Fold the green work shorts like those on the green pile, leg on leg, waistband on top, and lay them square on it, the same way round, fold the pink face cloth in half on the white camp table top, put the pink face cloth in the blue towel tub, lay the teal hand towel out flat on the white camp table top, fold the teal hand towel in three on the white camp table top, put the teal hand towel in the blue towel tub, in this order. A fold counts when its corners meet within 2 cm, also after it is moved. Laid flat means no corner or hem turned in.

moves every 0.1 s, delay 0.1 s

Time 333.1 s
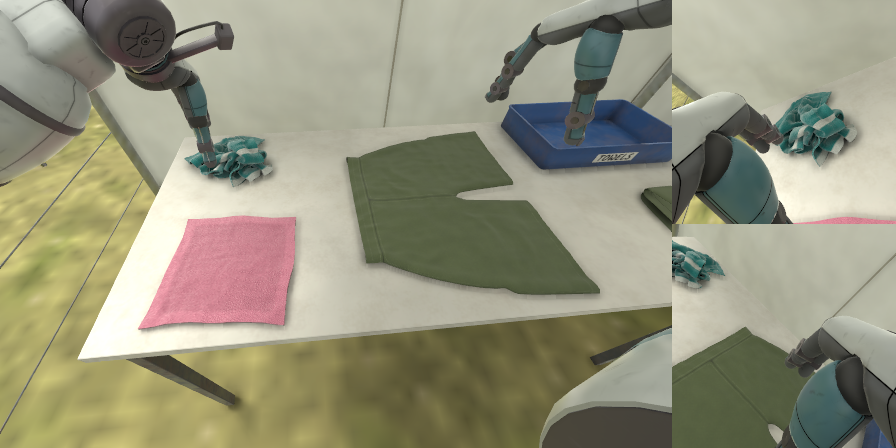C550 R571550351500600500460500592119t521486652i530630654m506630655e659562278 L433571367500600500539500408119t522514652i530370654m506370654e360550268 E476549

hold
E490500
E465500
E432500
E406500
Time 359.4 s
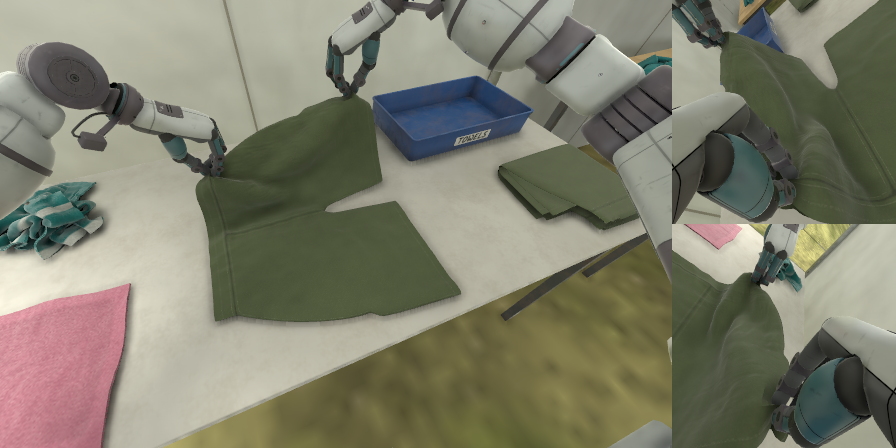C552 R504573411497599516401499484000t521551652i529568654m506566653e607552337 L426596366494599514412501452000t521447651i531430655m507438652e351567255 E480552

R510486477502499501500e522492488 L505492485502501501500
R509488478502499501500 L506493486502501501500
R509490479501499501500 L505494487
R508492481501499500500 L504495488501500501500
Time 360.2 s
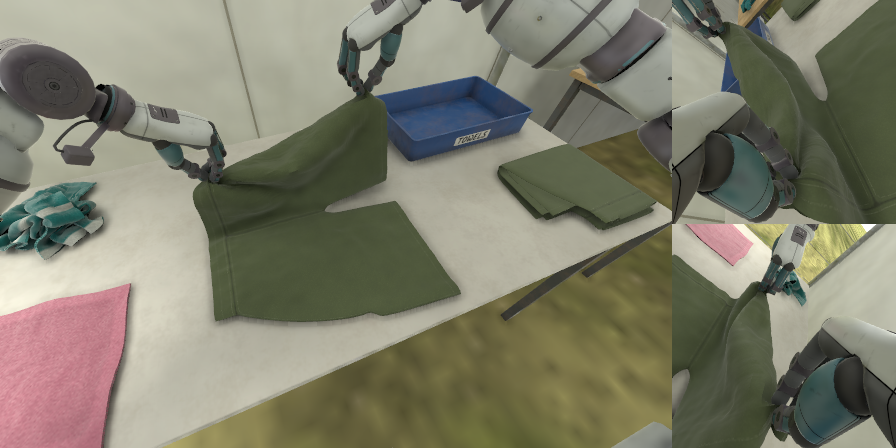C552 R510566396495598520402499482000t521551652i529568654m506566653e621549329 L429591357492598519412502453000t521447651i531430655m507438652e347566248 E480552

hold
hold
R500499499
R500498499 L500499499
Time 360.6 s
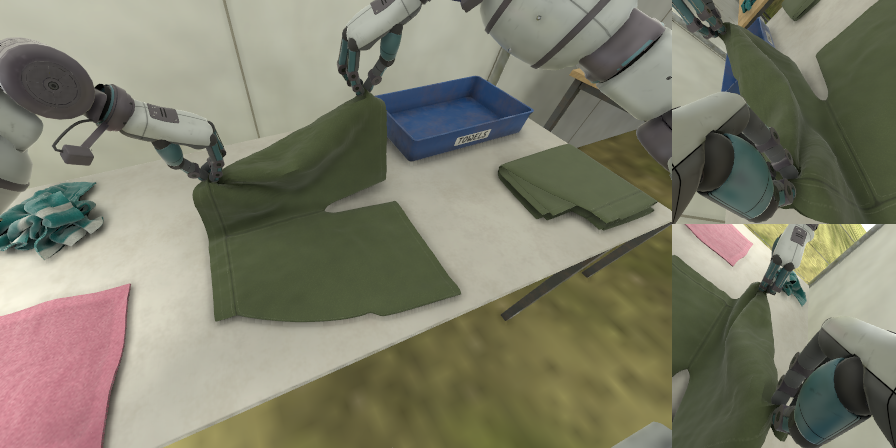C552 R510566396495598520402498482000t521551652i529568654m506566653e621549329 L429591357492598519412502453000t521447651i531430655m507438652e347566248 E480552

hold
hold
R501500500
hold
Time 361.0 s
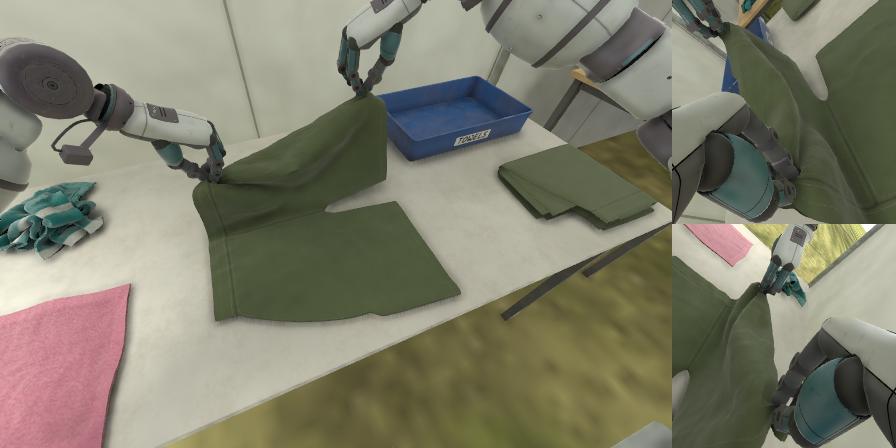C552 R510565396495598520402498482000t521551652i529568654m506566653e621549329 L429591357492598519412502453000t521447651i531430655m507438652e347566248 E480552

hold
hold
B498500500
B488501500
B473500500
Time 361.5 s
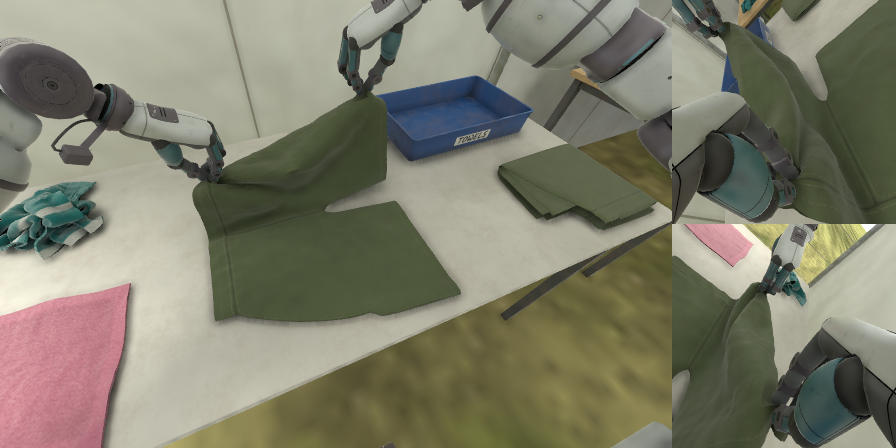C552 R510566396495598520402498482000t521551652i529568654m506566653e621549329 L429591357492598519412502453000t521447651i531430655m507438652e347566248 E480552

B458500500
B448500501
B446500501
B452500500
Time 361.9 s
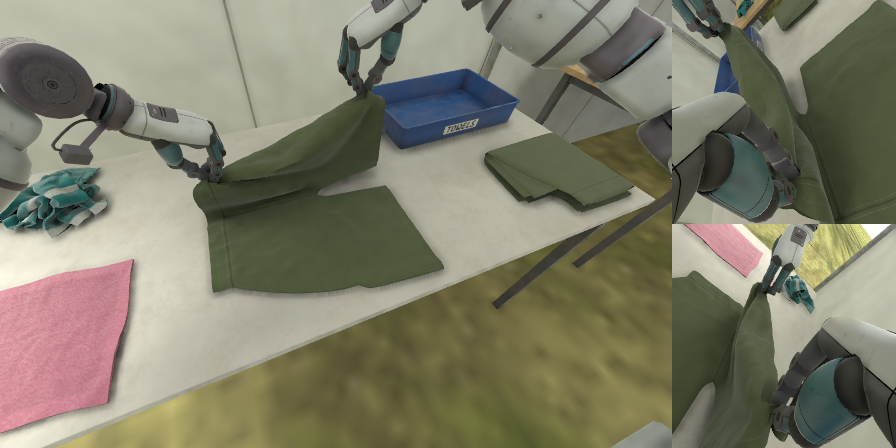C552 R510565396495598520402498482000t521551652i529568654m506566653e620549332 L429591357492598519412502453000t521447651i531430655m507438652e346566251 E480552

B463500500
B480500500
hold
hold
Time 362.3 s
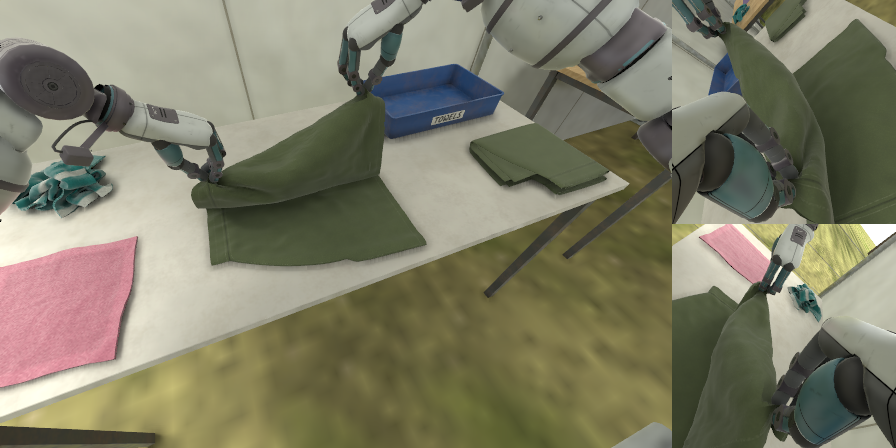C552 R510565396495598521402498482000t521551652i529568654m506566653e621549331 L429591358491598520412502453000t521447651i531430655m507438652e347566249 E480552

R498503504
hold
hold
hold
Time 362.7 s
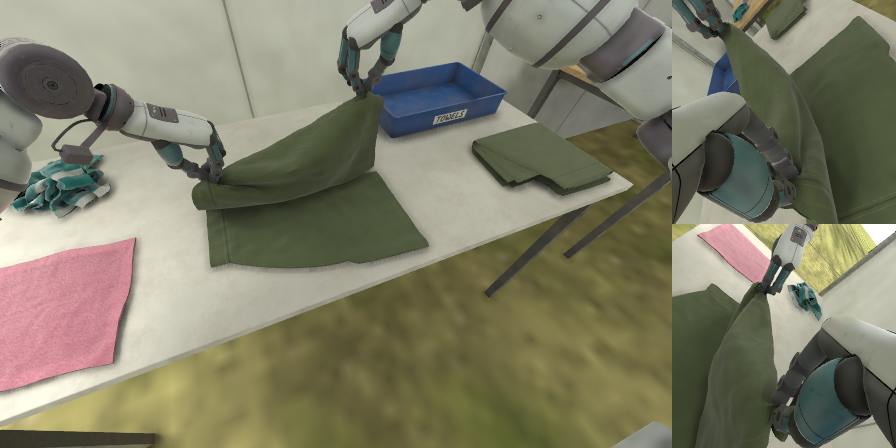C552 R510566396495598520402498482000t521551652i529568654m506566653e621549329 L429591357492598519412502453000t521447651i531430655m507438652e347566248 E480552

hold
hold
hold
hold
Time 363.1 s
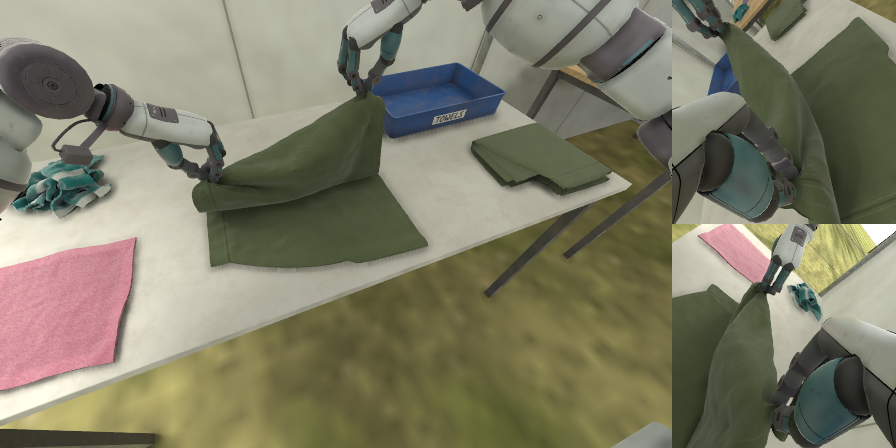C552 R510566396495598520402498482000t521551652i529568654m506566653e621549329 L429591357492598519412502453000t521447651i531430655m507438652e347566248 E480552

hold
hold
hold
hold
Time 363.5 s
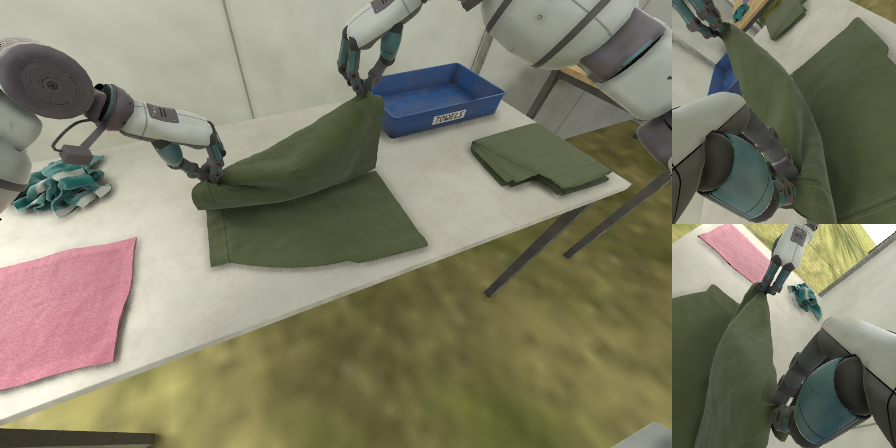C552 R510565396495598520402498482000t521551652i529568654m506566653e621549329 L429591357492598519412502453000t521447651i531430655m507438652e347566248 E480552

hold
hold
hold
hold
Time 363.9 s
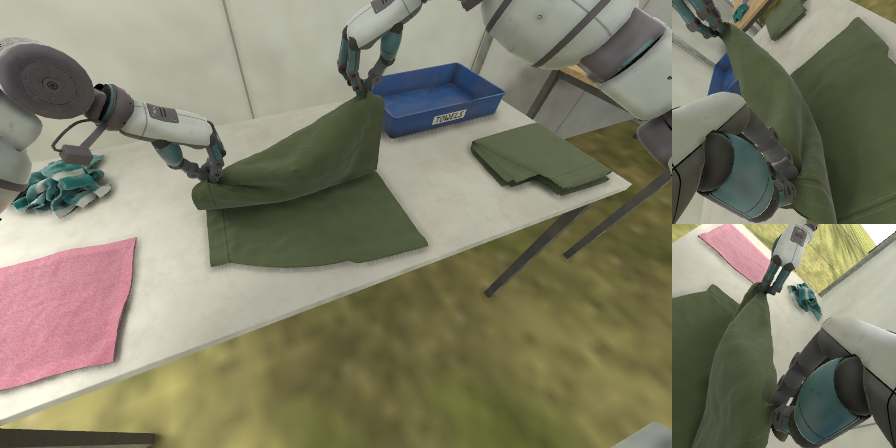C552 R510565396495598520402498482000t521551652i529568654m506566653e621549329 L429591357492598519412502453000t521447651i531430655m507438652e347566248 E480552

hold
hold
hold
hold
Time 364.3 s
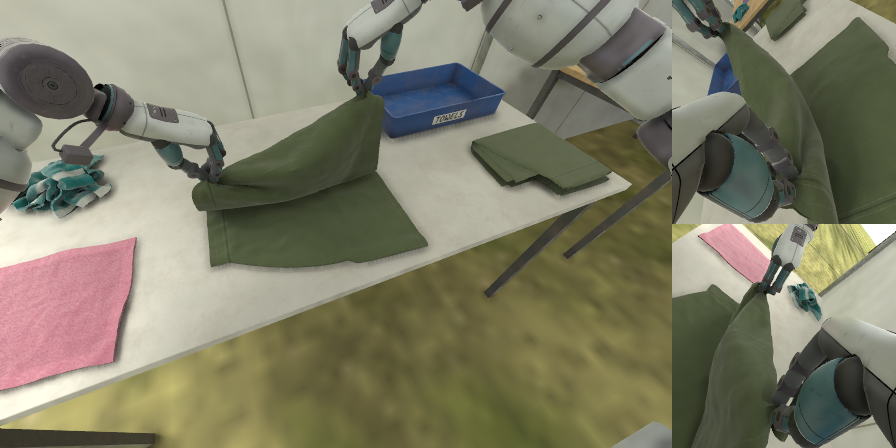C552 R510565396495598520402498482000t521551652i529568654m506566653e621549329 L429591357492598519412502453000t521447651i531430655m507438652e347566248 E480552

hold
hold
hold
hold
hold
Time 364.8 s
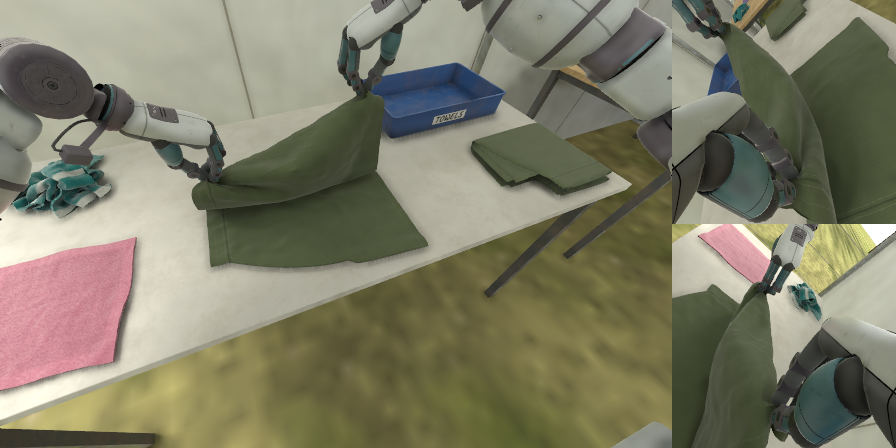C552 R510565396495598520402498482000t521551652i529568654m506566653e621549329 L429591357492598519412502453000t521447651i531430655m507438652e347566248 E480552

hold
R502501495503499501500 L501502497502500501500
R504503490505498501500 L502504495505501502500
R506504485507498502500 L503504492507502503500
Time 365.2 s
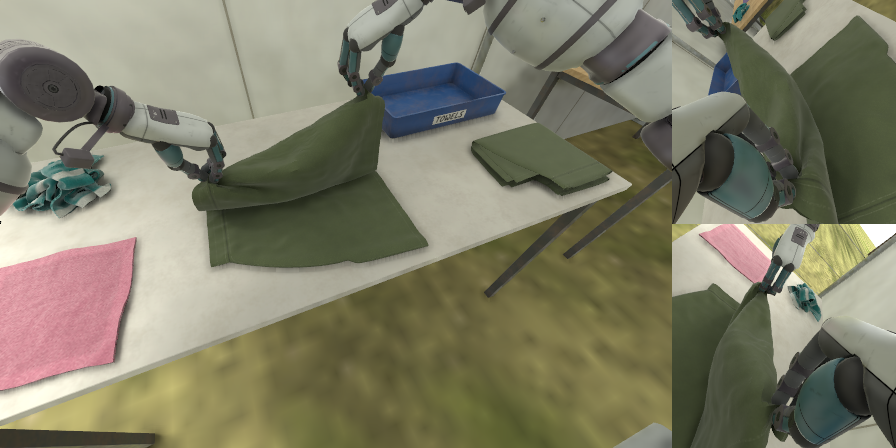C552 R511566395494597523402498481000t521551652i529568654m506566653e622549328 L429592356491597521412502453000t521447651i531430655m507438652e347566247 E480552

R507505484508498502500 L504504491507502504500
R507506483508497502500 L504505491508501504500
R508508482508497503500 L503506491509501504500
R508509481509497503500 L503507491509502504500
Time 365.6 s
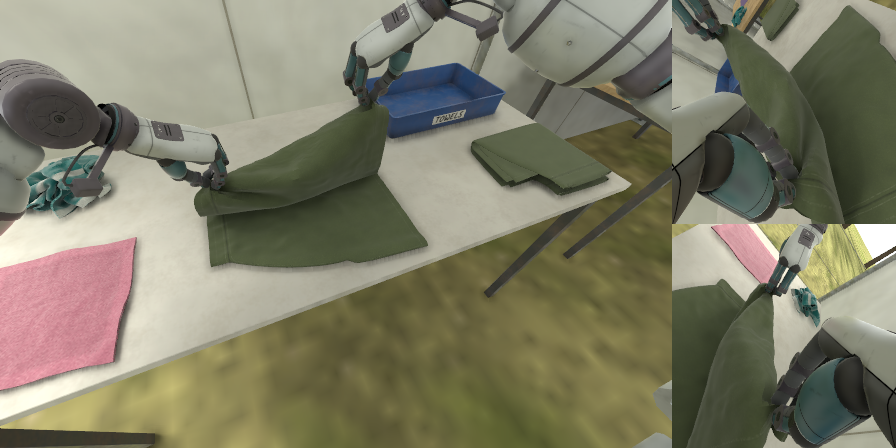C552 R513568389490594533403498477000t521551652i529568654m506566653e630550322 L430594354486594532411502455000t521447651i531430655m507438652e345567242 E480552

R509510480510497503500 L504508490509503504500
R509511479511496503500 L504508490510502505500
R509512478511496504500 L504509490511502505500
R509513478512496504500 L504510489511502505500
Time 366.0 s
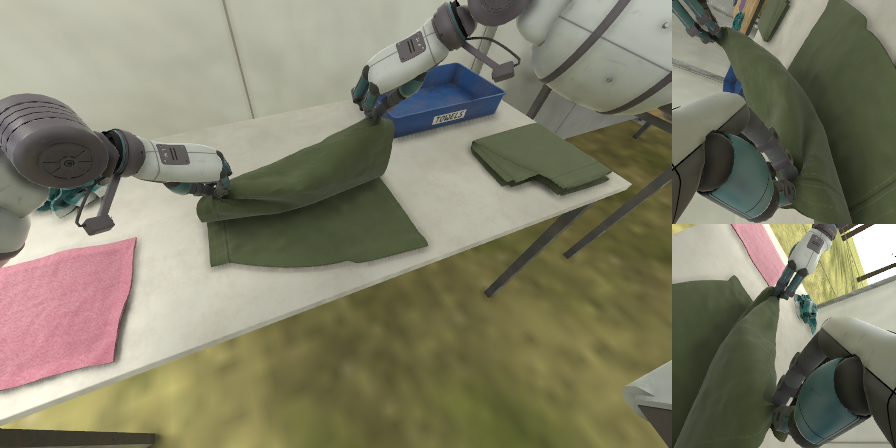C552 R517572380484587547404497472000t521551652i529568654m506566653e641549310 L432597350481587546409502458000t521447651i531430655m507438652e343570236 E480552

R510515478512496503500 L503510489511502505500
R510516477511497503500 L504510490511502505500
R510517477510498503500 L503510491510502505500
R510518476510498503500 L503510491509502505500
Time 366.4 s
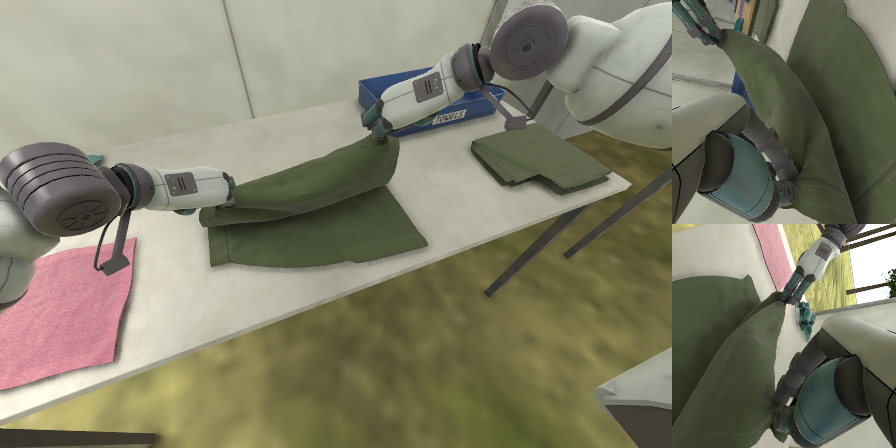C552 R520578372478577560405498468000t521551652i529568654m506566653e652545296 L433601347477577560408502461000t521447651i531430655m507438652e342574228 E480552

R510520476509498503500 L503510491509501504500
R510522477508499503500 L503511491508501504500
R510524477508499502500 L502511492508501504500
R510524478509499502500 L503511493508500504500e500509486
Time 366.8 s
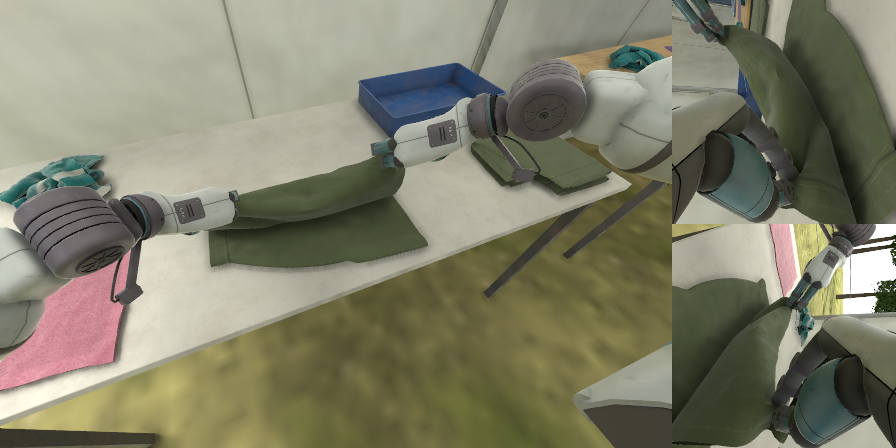C552 R524587362474567570406499466000t521551652i529568654m506567653e660536283 L434604343474567569407501463000t521447651i531430655m507438652e342578221 E480552

R509524479509499502500 L503511493508500504500
R508523482508499502500 L503509493508501504500
R507521484507499502500e506497486 L502510493507501504500
R505519486505499502500 L501509495506500503500
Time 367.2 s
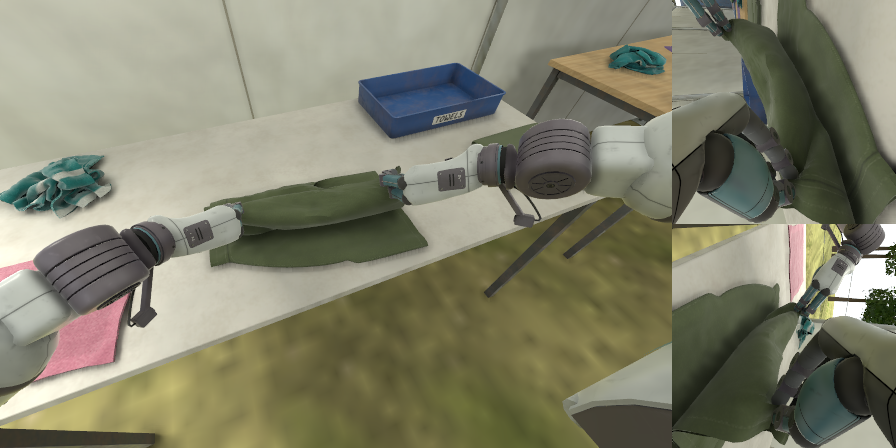C552 R528596354471556577406500465000t521551652i529568654m506567653e663529274 L435608341471557577407501464000t521447651i531430655m507438652e343582215 E480552

R505517488504500502500 L501508496504500502500
R505517489503500501500 L502507496503500502500
R503515491503500501500 L502506496503500501500
R503514491503500500500 L501505497503500501500
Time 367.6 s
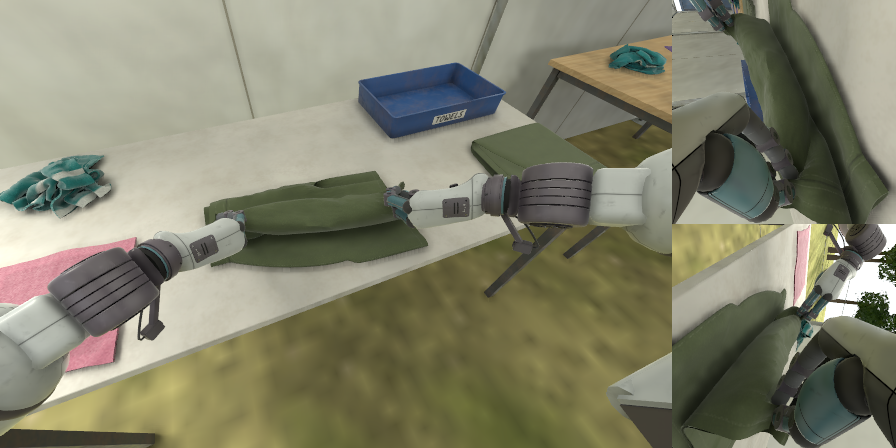C552 R530603349469551580407500464000t521551652i529568654m506567653e665531269 L436611339469551580407500464000t521447651i531430655m507438652e344586211 E480552

R503513492503500500500e503509494 L500506497503500501500
R503513492502500501500e502509493 L501506497503500501500e502504495
R503514493502500501500e502512493 L501506498502500501500e503506495
R503514494502500501500e502514491 L501505498502500501500e504508495
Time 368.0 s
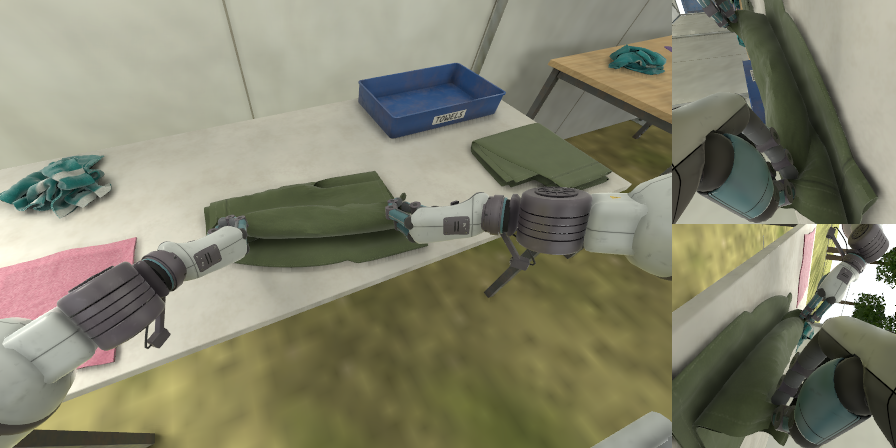C552 R531609346469547583406500465000t521551652i529568654m506567653e666537265 L436614338469547582407500465000t521447651i531430655m507438652e345589208 E480552

R503513494502500501500e502514491 L501506498503500501500e503507494
R502514493502500501500e502515490 L501507497503500501500e503507494
R502513494503499500500 L500506498503500501500
R502511495502499500500 L500505498502500501500
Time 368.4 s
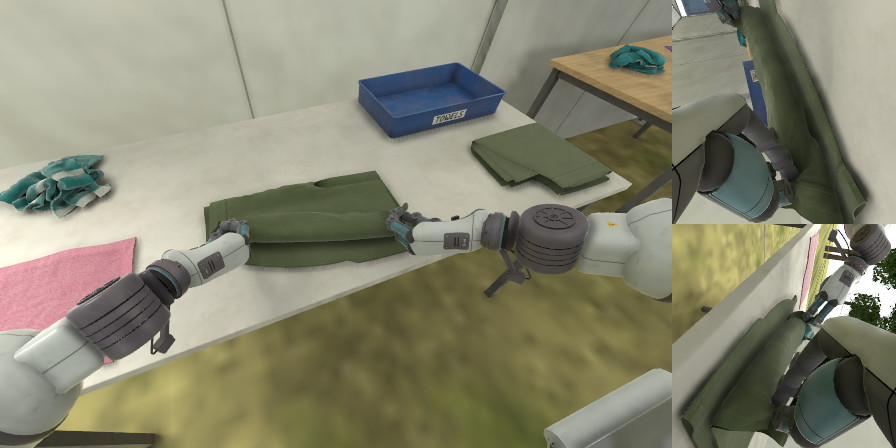C552 R532613343468544584406500465000t521551652i529568654m506567653e667541262 L437616337468544584407500465000t521447651i531430655m507438652e346591206 E480552

R501507497 L500502499
hold
R500501501500500500500
hold
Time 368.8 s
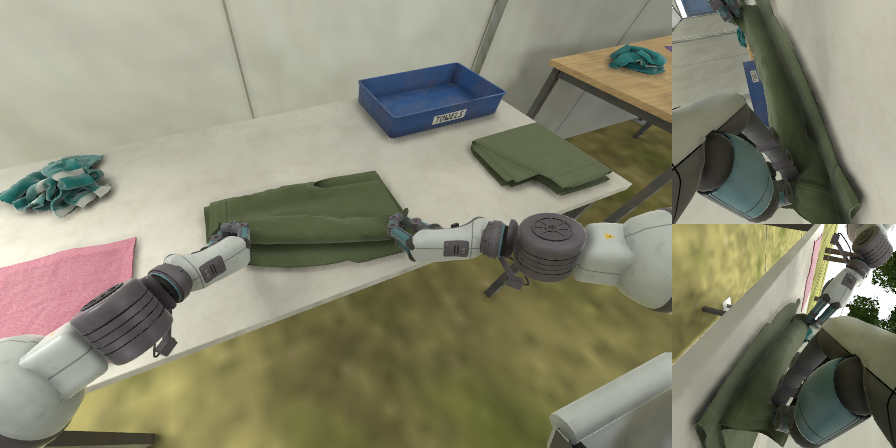C552 R533615342468543584407500464000t521551652i529568654m506567653e667545260 L437616336468542585406500465000t521447651i531430655m507438652e347593205 E480552

R500500500
hold
hold
L500501501
hold
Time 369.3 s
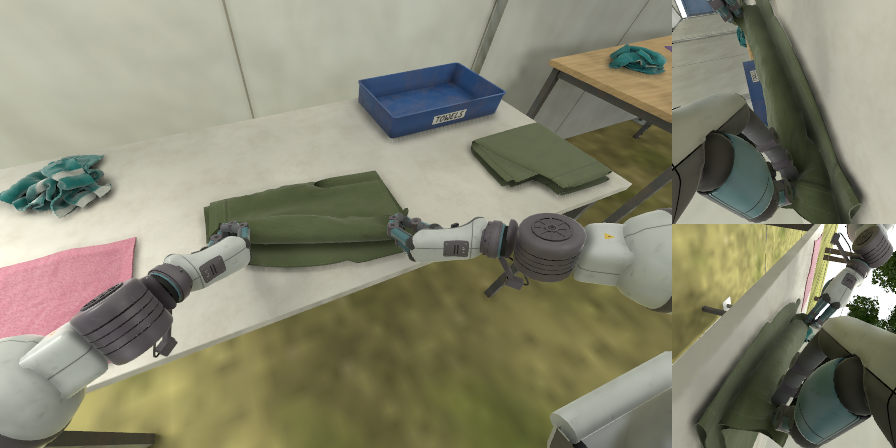C552 R533615342468543584407500464000t521551652i529568654m506567653e667545259 L437617337468543585406500465000t521447651i531430655m507438652e347593205 E480552

hold
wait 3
R498496505 L500498502
R497491510 L499497504
R495487514 L498496505
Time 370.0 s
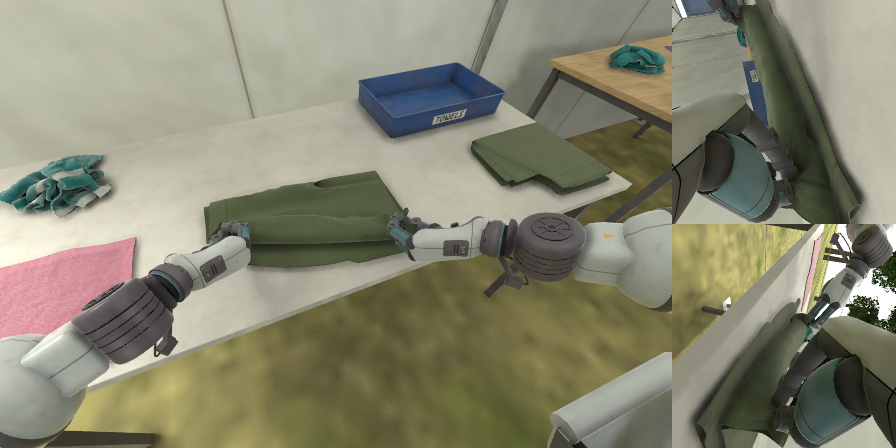C552 R532614344467543584407500464000t521551652i529568654m506567653e667544262 L437616337468542585407500465000t521447651i531430655m507438652e347593206 E480552

R494486515 L497496506
R494484517501501500500 L497494506
R494483518 L497494507
R492481519 L497494507
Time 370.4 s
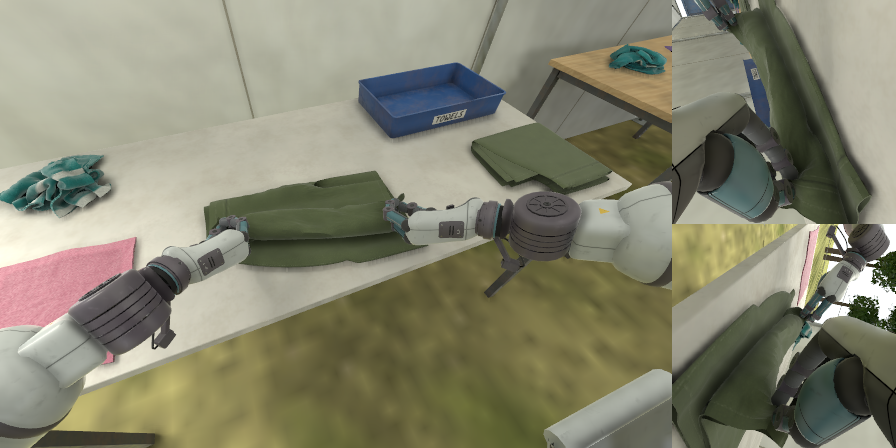C552 R530609349468542585407500464000t521551652i529568654m506567653e666540267 L436614339468543585407500465000t521447651i531430655m507438652e346592207 E480552

R492481520 L497493508
R491480522 L497493509
R492479523 L497493509
R491479523501500501500 L496493509
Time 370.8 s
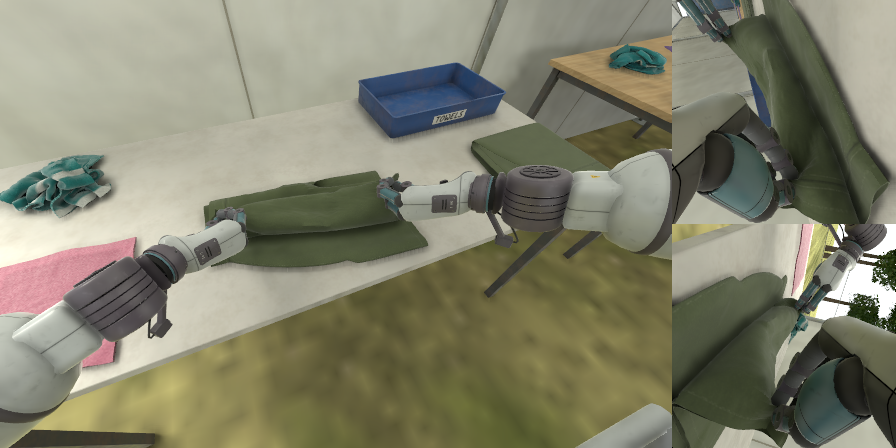C552 R527601358468542585406500465000t521551652i529568654m506567653e663537275 L435612343468543585407500465000t521447651i531430655m507438652e346590210 E480552

R491479524 L496493509
R491479526 L496493509
R491479526500500500500 L496493510
R491479526 L496493510
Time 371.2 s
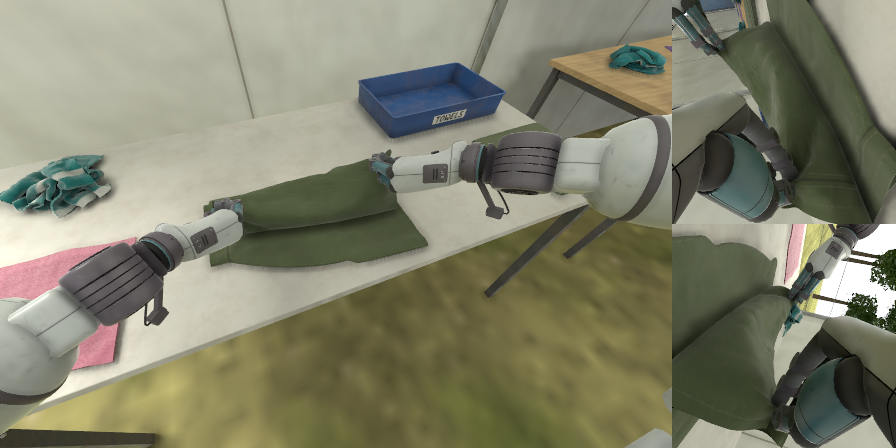C552 R523593368468542585406500465000t521551652i529568654m506567653e660537281 L433609347468543585406500465000t521447651i531430655m507438652e345588213 E480552

R491480526499500500500 L496493510
R491481526 L496492510499500500500
R491482526499500500500 L496492511
R490482526499500500500 L496493511499500500500
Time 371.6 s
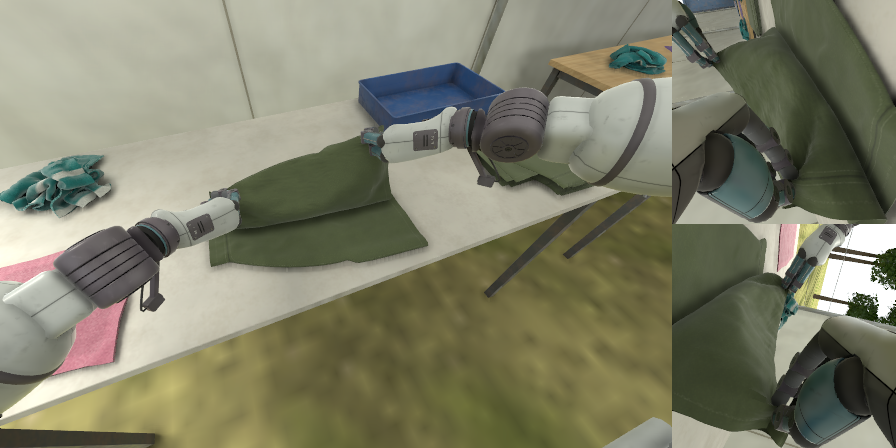C552 R519585379468543584407500464000t521551652i529568654m506567653e657538289 L431606351468543584406500465000t521447651i531430655m507438652e345586216 E480552

R491483525 L496494510499500499500
R491484524499501499500 L496493510499500499500
R491485523 L496493510
R492486523 L496494509499500500500
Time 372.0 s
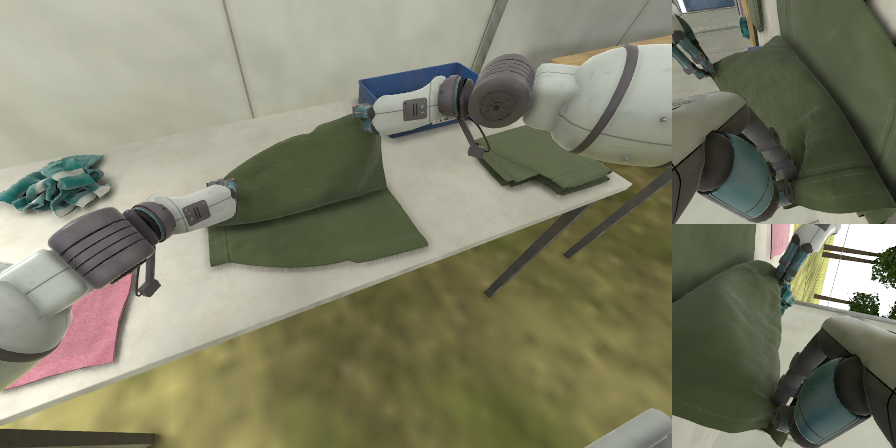C552 R514577391468545584406500465000t521551652i529568654m506567653e651539299 L429603356468545584407500464000t521447651i531430655m507438652e344583221 E480552

R493488521499500500500 L496494509
R493488520 L497495508499500499500
R493489518 L497495508
R494491516 L497496506499500500500
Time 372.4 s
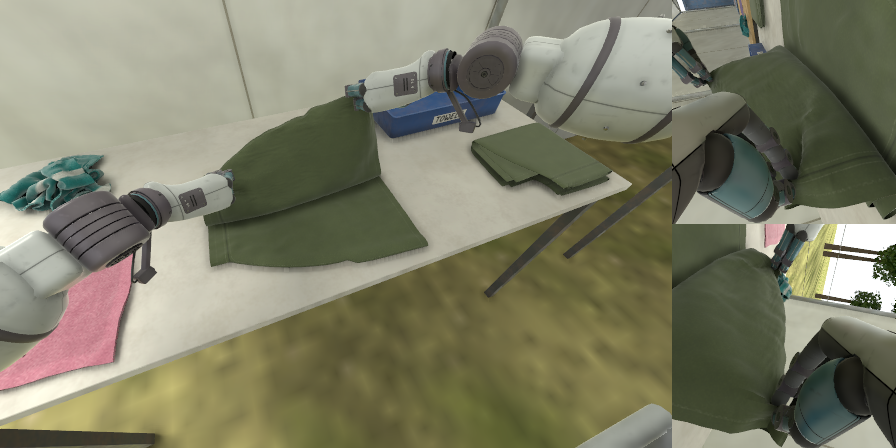C552 R511572399468546583406500465000t521551652i529568654m506567653e647539304 L428600359468546583407500464000t521447651i531430655m507438652e344582223 E480552

R495492514500500500500e492497510 L498496505
R497495509 L499498503
hold
hold
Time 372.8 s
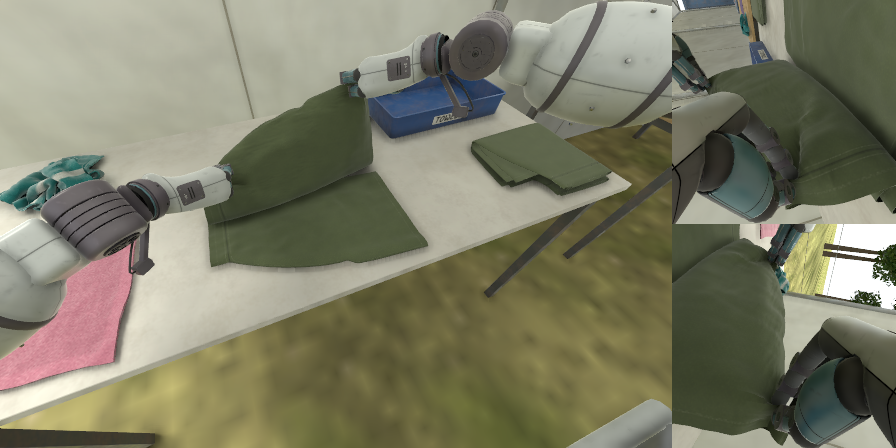C552 R509569405468546583407499464000t521551652i529568654m506567653e644539309 L427599362469546583406500465000t521447651i531430655m507438652e344580225 E480552

L500499500
hold
hold
hold
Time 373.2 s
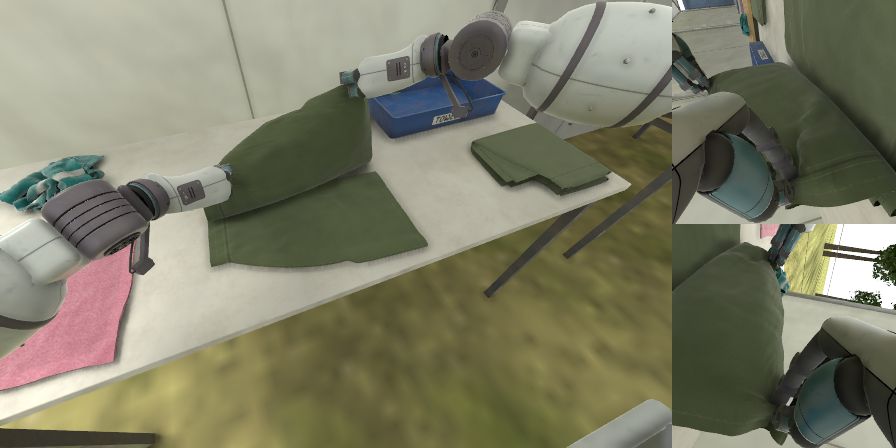C552 R509570405468546583406500465000t521551652i529568654m506567653e644539309 L427599362469546583407500465000t521447651i531430655m507438652e344580225 E480552

hold
hold
hold
hold
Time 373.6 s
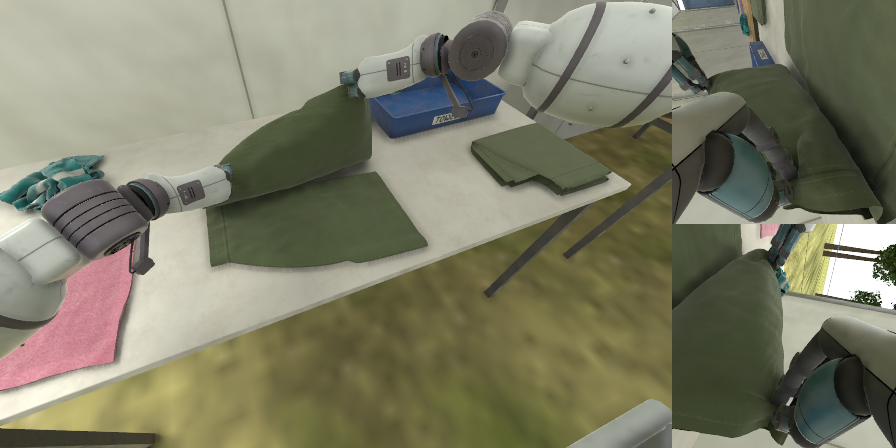C552 R509570405468546583406500465000t521551652i529568654m506567653e644539309 L427599362469546583407500465000t521447651i531430655m507438652e344580225 E480552

R501500500499500499500
hold
R500499500500500500500
hold
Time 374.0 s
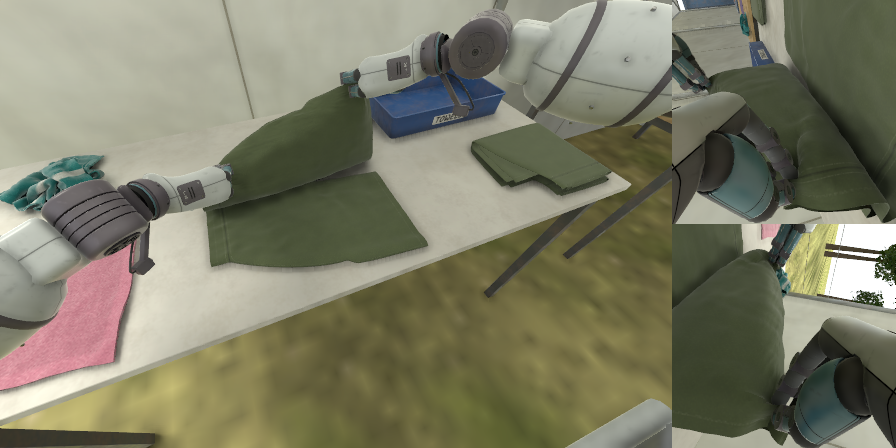C552 R509570405469547583407500464000t521551652i529568654m506567653e644539309 L427599362469546583407500465000t521447651i531430655m507438652e344580225 E480552

R500500500
hold
hold
hold
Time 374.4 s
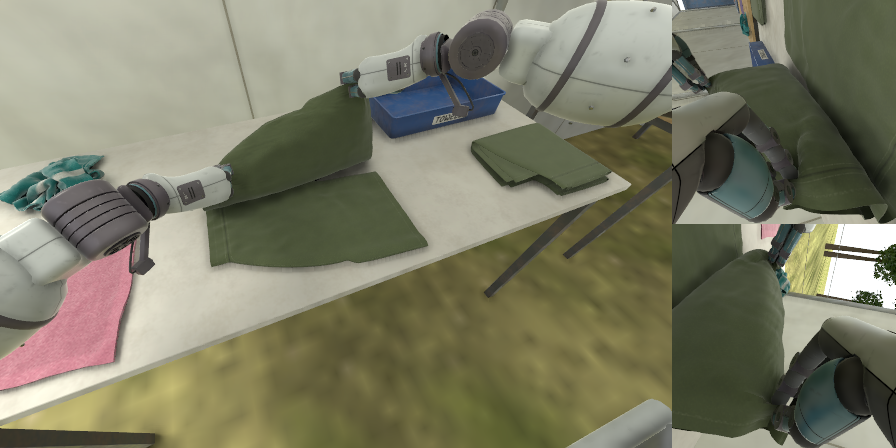C552 R509570405469547583407500465000t521551652i529568654m506567653e644539309 L427599362469546583407500465000t521447651i531430655m507438652e344580225 E480552

hold
hold
R500500499
R502500495 L500502498
R504501491501500500500 L501503496
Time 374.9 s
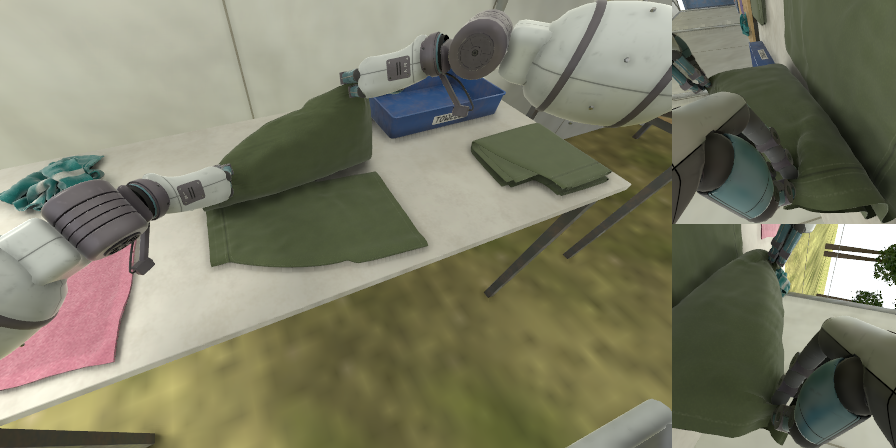C552 R509570405469547583407500465000t521551652i529568654m506567653e644539309 L427599362469546583407500465000t521447651i531430655m507438652e344580225 E480552

R505501487 L502504494501500500500
R506502485501500500500 L502503494
R506503484 L502504493501500501500
R506504483501500500500 L503505493501500501500
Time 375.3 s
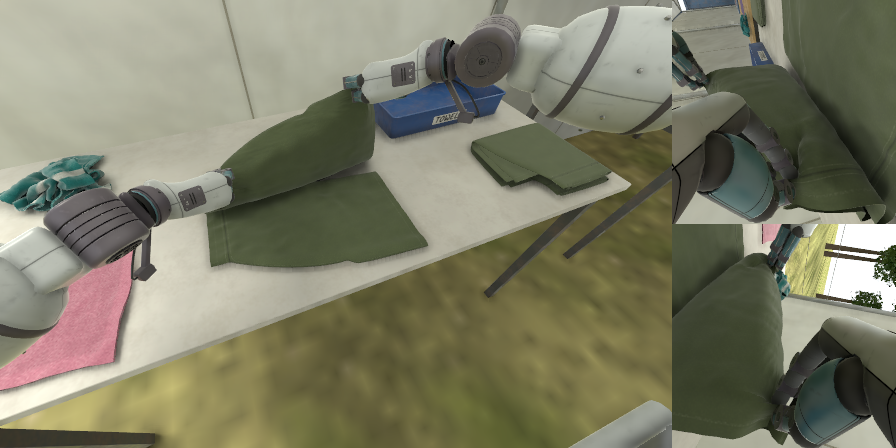C552 R511570400469545583406500465000t521551652i529569654m506567653e647539305 L428601360469546583407500465000t521447651i531430655m507438652e344582223 E480552

R507505482501500501500 L503506493502499501500
R508505482501500501500 L502505493
R507506481501500500500 L503506492501500500500
R507507480501500500500 L503506492501500500500
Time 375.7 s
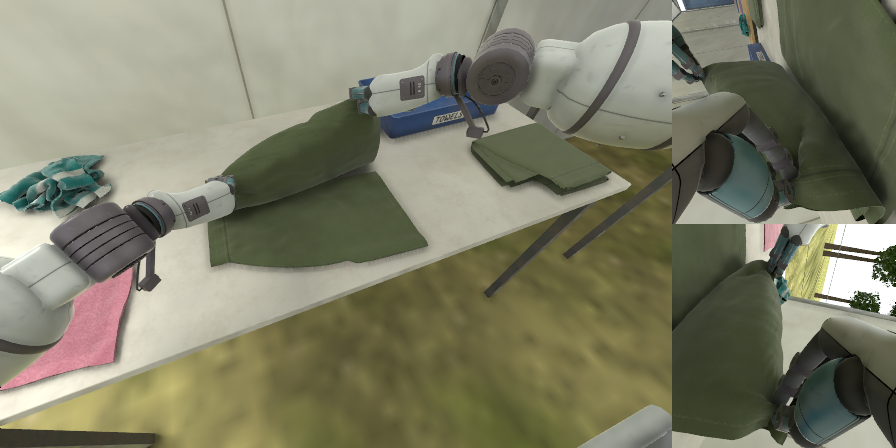C552 R514572393468544584406500465000t521551652i529569654m506567653e651538299 L429603357467544584407500464000t521447651i531430655m507438652e345585220 E480552

R507508481 L503507492501500501500
R507509481 L503506493
R507511481 L502506493
R508512481 L502506493
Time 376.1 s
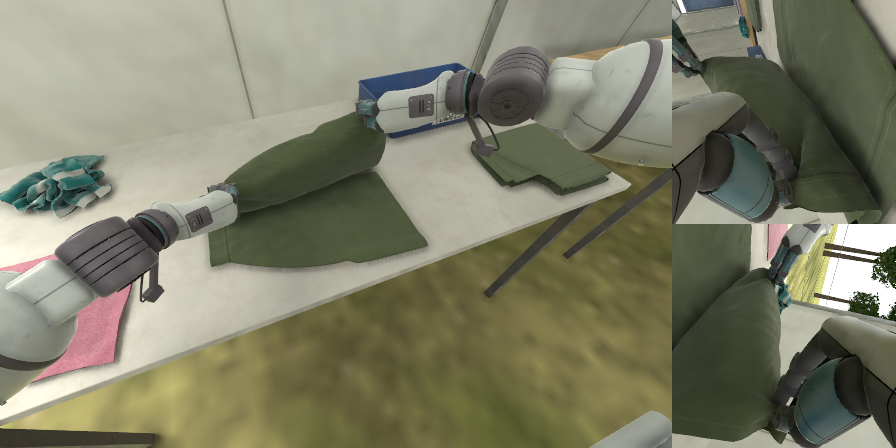C552 R517575384468543585406500465000t521551652i529569654m506567653e655538292 L430606354467542584407500464000t521447651i531430655m507438652e345587217 E480552

R507513481 L503505493
R507515481 L503505492
R506516482 L503506493
R507517483 L502505494
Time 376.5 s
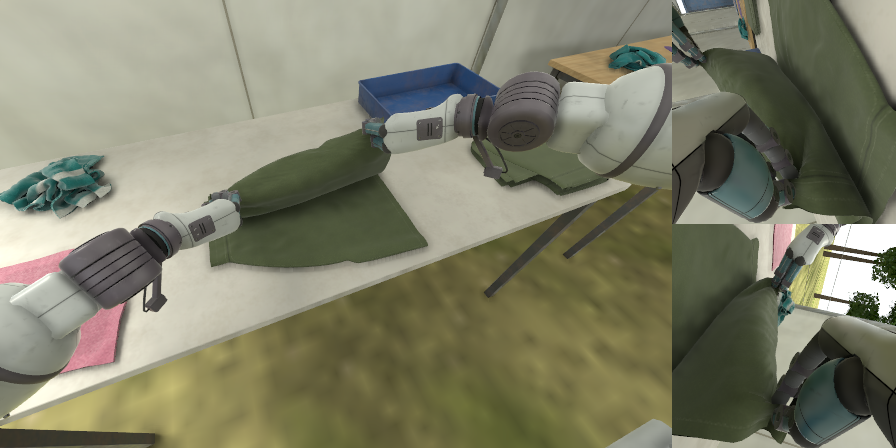C552 R520581376468543585406500465000t521551652i529569654m506567653e658537286 L431608350467543584407500464000t521447651i531430655m507438652e345588215 E480552

R506517483 L502505494
R506519484 L502505494
R505519484500499500500 L502505494
R505519486 L502504495
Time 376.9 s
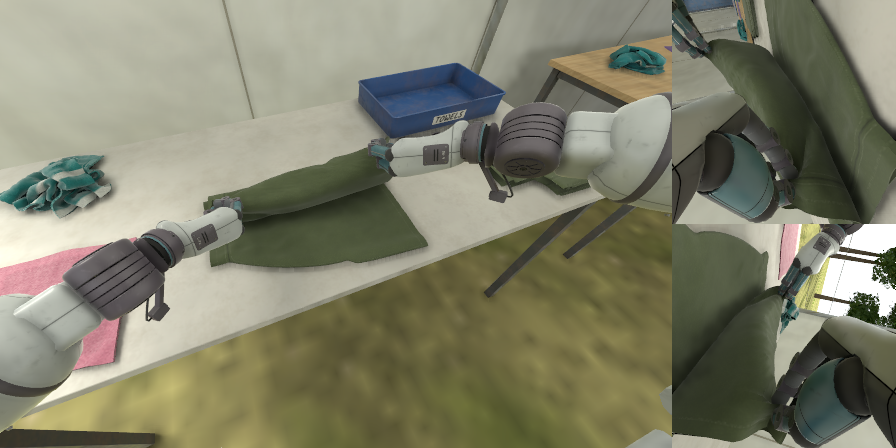C552 R523588369468543585406500465000t521551652i529568654m506567653e661536281 L432610348467543584407500464000t521447651i531430655m507438652e346590213 E480552

R505519487 L502504495
R504519487 L502504495
R504517489 L501504496e499499497
R504516490 L501503497
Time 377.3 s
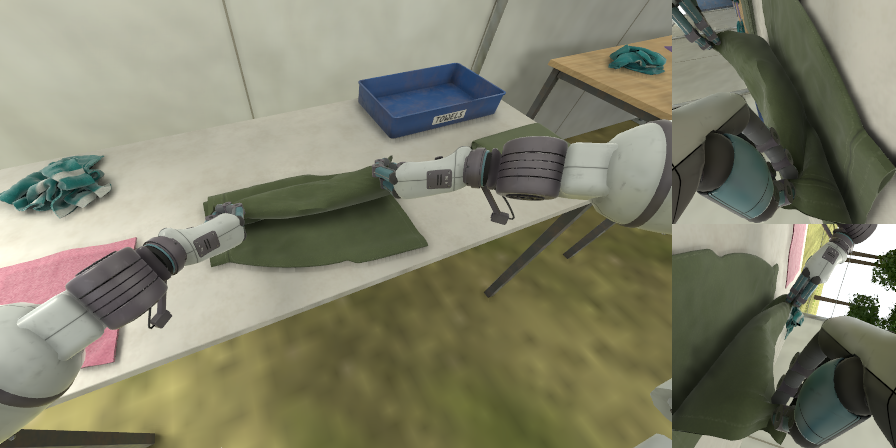C552 R525596363468543584407500464000t521551652i529568654m506567653e662536278 L433612346467543584407500464000t521447651i531430655m507438652e346591211 E480552

R503516492 L501502497
R502514493 L501503497
R501508496
hold
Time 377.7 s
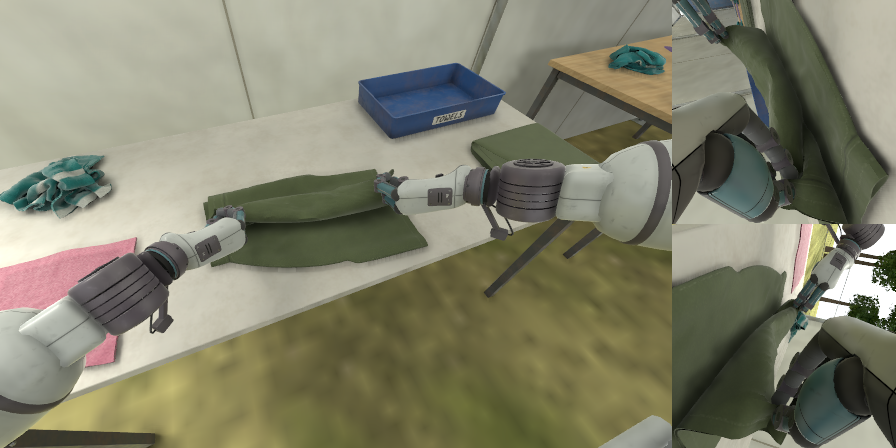C552 R526603360468543584407500464000t521551652i529568654m506567653e662537277 L433613344467542584407500464000t521447651i531430655m507438652e346591210 E480552

hold
hold
hold
hold
